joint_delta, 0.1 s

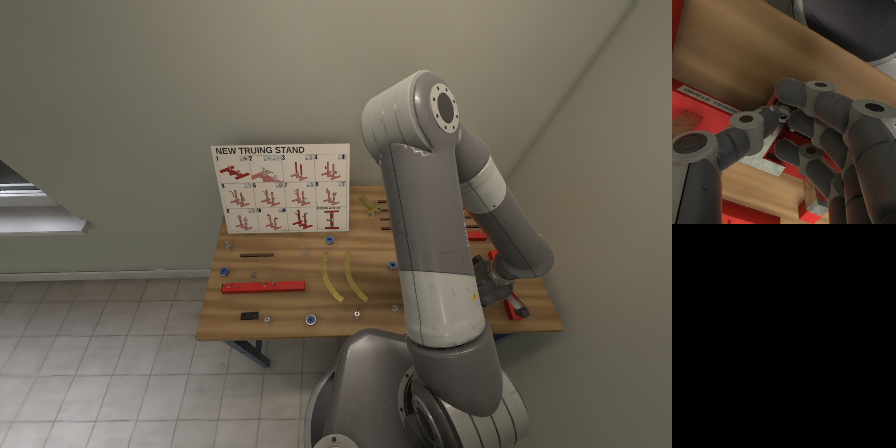R joints -34 51 -64 142 67 53 123, 357 -139 68, 0 0 -100, -62 79 0, 8, tips 0 -17 175, 30 1 172, 0 15 178, -30 2 172. Torso joints 853. Base. Camera 9 171 860, 54 12 -83, 22 -98 0

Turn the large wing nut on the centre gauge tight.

R504492504500497491464492t500504499i500501500m500497499r500500500
